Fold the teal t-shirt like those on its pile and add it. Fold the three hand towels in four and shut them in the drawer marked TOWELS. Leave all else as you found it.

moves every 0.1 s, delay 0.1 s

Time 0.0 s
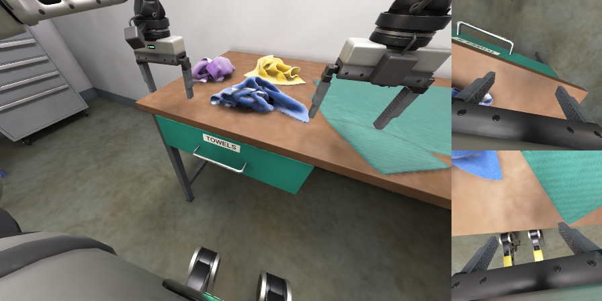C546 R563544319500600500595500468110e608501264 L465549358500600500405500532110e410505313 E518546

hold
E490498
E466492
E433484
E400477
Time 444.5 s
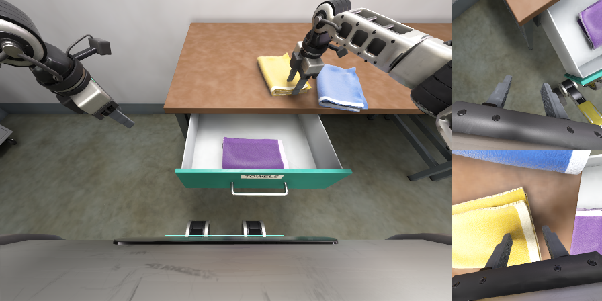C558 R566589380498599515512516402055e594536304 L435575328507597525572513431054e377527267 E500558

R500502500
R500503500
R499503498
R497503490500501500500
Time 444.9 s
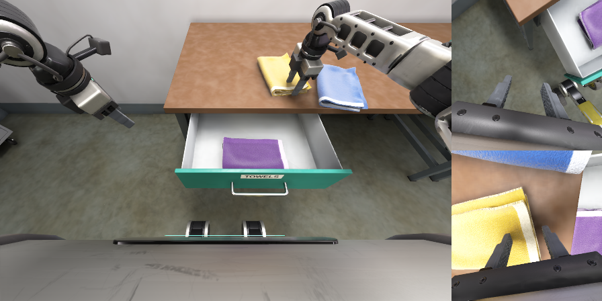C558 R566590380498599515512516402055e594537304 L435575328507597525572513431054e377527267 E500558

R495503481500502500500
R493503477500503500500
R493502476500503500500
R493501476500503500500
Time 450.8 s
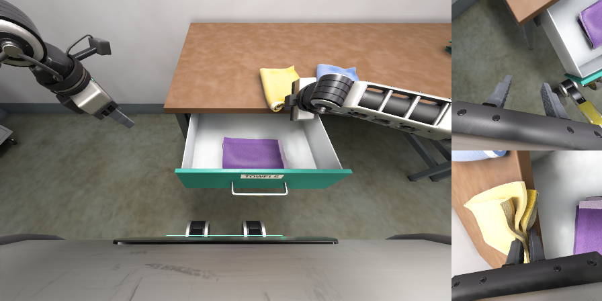C558 R558593360499574567502567426010e617545281 L435575328507597525572513431054e377527267 E500558

R500485499
R500475499497501499500
R499467499496501499500
R498464501494501499500
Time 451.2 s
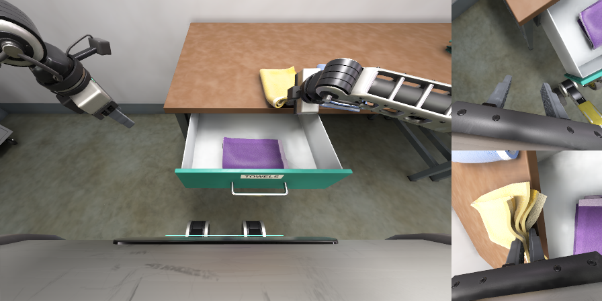C558 R558585360500577564502564423010e617543282 L435575328507597525572513431054e377527267 E500558

R499464503493500499500
R499465504492500500500
R499465504492500500500
R498465503492500500500
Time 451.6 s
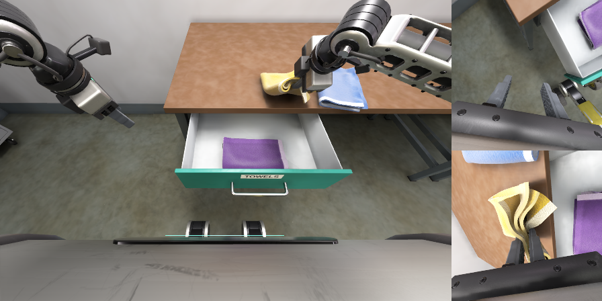C558 R557570361500583556502556417010e615536287 L435575328507597525572513431054e377527267 E500558

R498465502492499500500e490479513
R497462500491498499500
R496459498490497498500
R495458497490496498500
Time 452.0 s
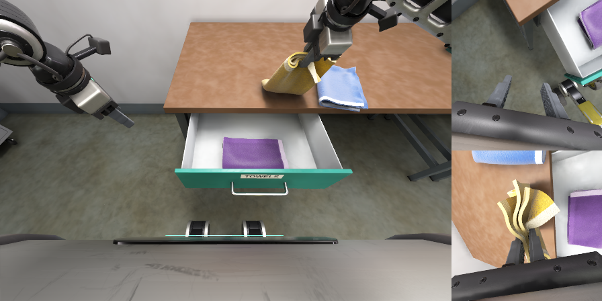C558 R556554361500589545504545411010e611528292 L435575328507597525572513431054e377527267 E500558

R494460497490496498500
R493469497491495498500
R492480496491494498500e486481508
R491491494493491498500e491484504
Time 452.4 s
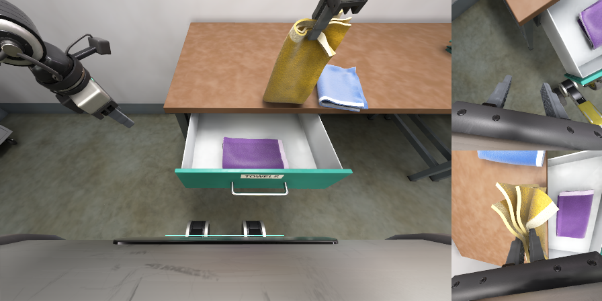C558 R554539360499594533512533406010e604519298 L435575328507597525572513431054e377527267 E500558

R489496492494487498500e494489502
R486500489495485499500
R483500487495484499500e496496502
R481500484495484499500e496492501
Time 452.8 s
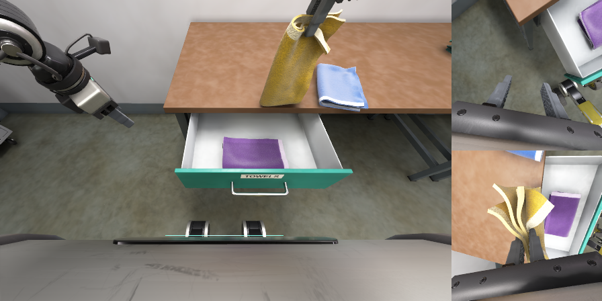C558 R548537356496597525530525408010e601514299 L435575328507597525572513431054e377527267 E500558

R479500482495484499500e494491502
R479500481495484499500
R479500481495484499500e493495503
R479500482495484499500e491490503
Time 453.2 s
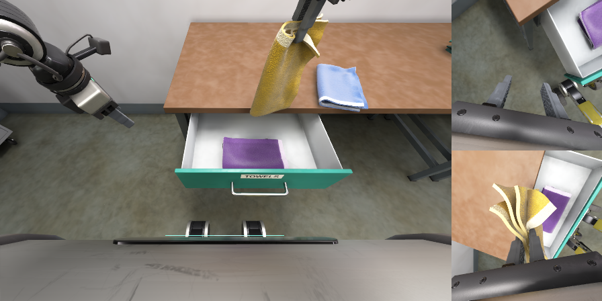C558 R540538349493598517550518416010e598511300 L435575328507597525572513431054e377527267 E500558

R479500484495485499500
R480501486497484500500
R481502488499484501500
R480504489499484501500
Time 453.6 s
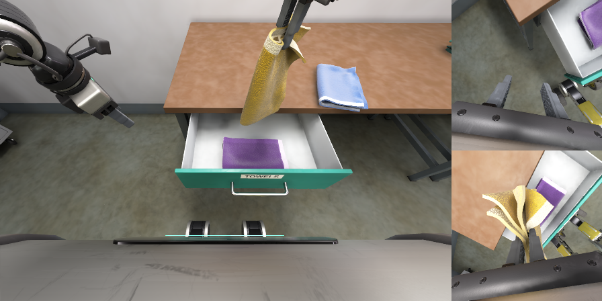C558 R531538342490599509568514428010e595509302 L435575328507597525572513431054e377527267 E500558

R479506490500483502500
R479508490500483502500
R479510490500484502500
R479512490500484502500
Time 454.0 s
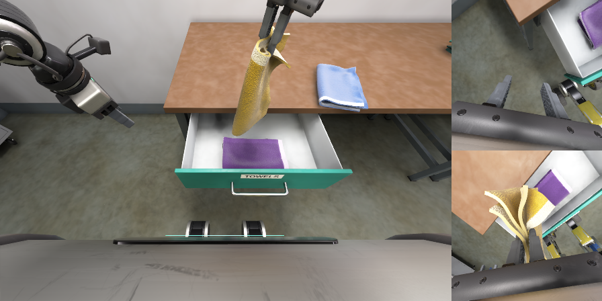C558 R522541338486599506583515446010e591511304 L435575328507597525572513431054e377527267 E500558

R480513491500483502500
R481514492500483502500
R481516494500484502500
R482517495500484503500
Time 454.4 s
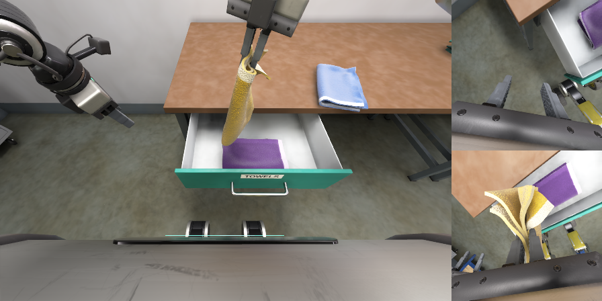C558 R513547334482598502593518467010e587514307 L435575328507597525572513431054e377527267 E500558

R485518496501485503500
R486522497502487503500
R487527497502489503500
R488529498502491504500
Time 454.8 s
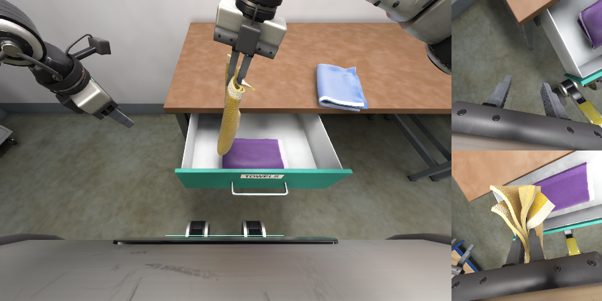C558 R507556333478598500597522487010e585520309 L435575328507597525572513431054e377527267 E500558

R490528499502492504500
R493523500502493503500
R495518500502495502500
R498510500
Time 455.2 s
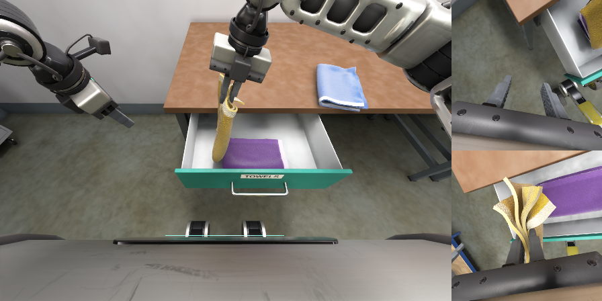C558 R503567332474596500596526498010e584527309 L435575328507597525572513431054e377527267 E500558

hold
hold
hold
hold
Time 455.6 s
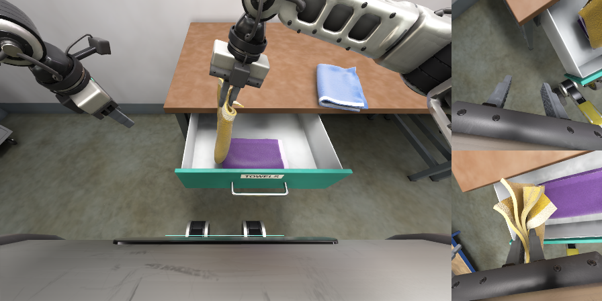C558 R503568332473596500596527498010e585529309 L435575328507597525572513431054e377527267 E500558

hold
R500499500
hold
hold
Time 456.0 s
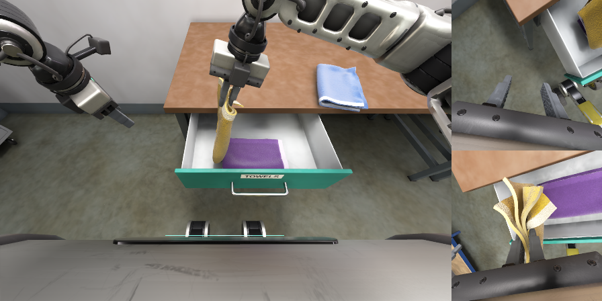C558 R503568332473596500596527498010e585529309 L435575328507597525572513431054e377527267 E500558

hold
hold
hold
hold
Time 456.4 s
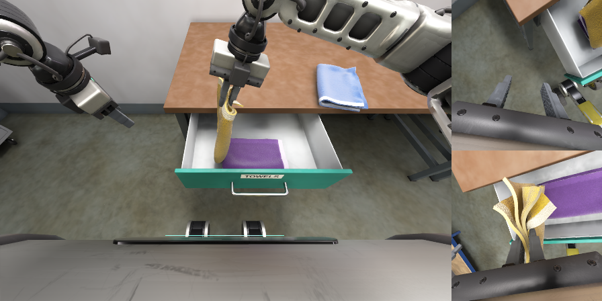C558 R503568332473596500596527498010e585529309 L435575328507597525572513431054e377527267 E500558

hold
hold
hold
hold
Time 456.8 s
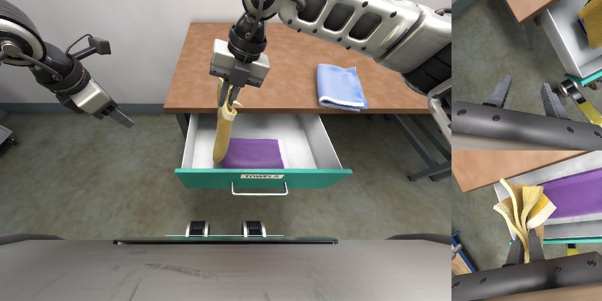C558 R503568332473596500596527498010e585529309 L435575328507597525572513431054e377527267 E500558

hold
hold
hold
hold
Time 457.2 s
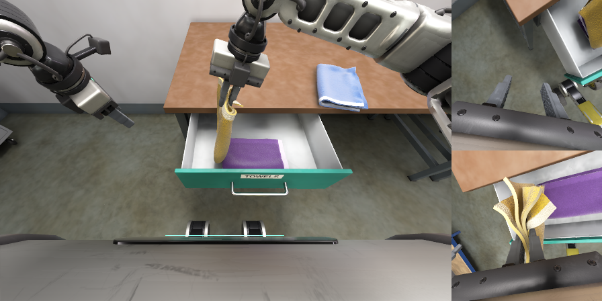C558 R503568332473596500596527498010e585529309 L435575328507597525572513431054e377527267 E500558

hold
hold
hold
hold
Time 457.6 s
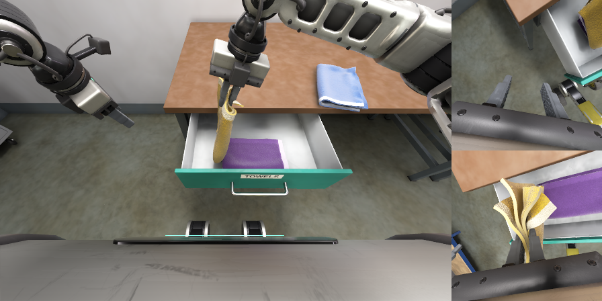C558 R503568332473596500596527498010e585529309 L435575328507597525572513431054e377527267 E500558

hold
hold
hold
hold
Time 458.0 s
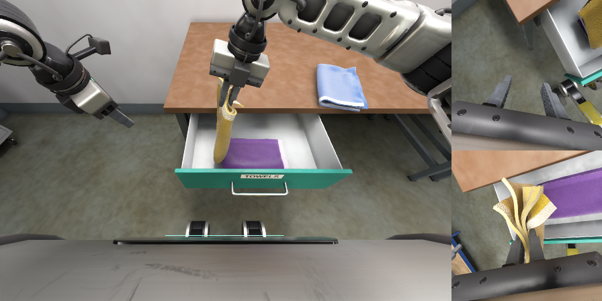C558 R503568332473596500596527498010e585529309 L435575328507597525572513431054e377527267 E500558

hold
hold
hold
hold
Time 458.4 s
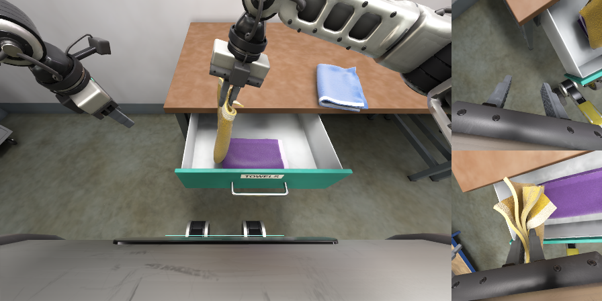C558 R503568332473596500596527498010e585529309 L435575328507597525572513431054e377527267 E500558

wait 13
R496501500500499502500
R496505500501498503500
R511515500501499505500e518510492
R529527500500499507500e537517482
R538535500500499508500
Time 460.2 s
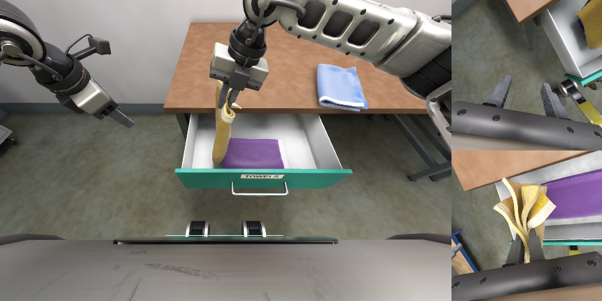C558 R504571332470595501595530499010e588531308 L435575328507597525572513431054e377527267 E500558

R539538499500500507500
R539538499500500505500
R540538500500500503500
R539536500
